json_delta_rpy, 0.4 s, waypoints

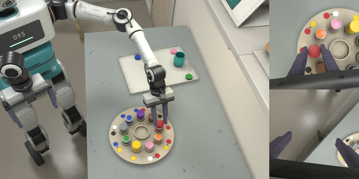R 466 -100 313, 0 0 -100, 0 100 0, 128. L 677 340 87, 32 -11 -94, -32 -95 0, 38. Camera 1108 -157 1123, -49 39 -78, 62 79 1

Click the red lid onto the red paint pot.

{"right": {"position": {"x": 0.0, "y": 0.1, "z": 0.1}, "rotation": {"roll": 0.0, "pitch": 0.0, "yaw": -0.1}}, "left": {"position": {"x": 0.1, "y": -0.2, "z": -15.4}, "grip": 0.25}}
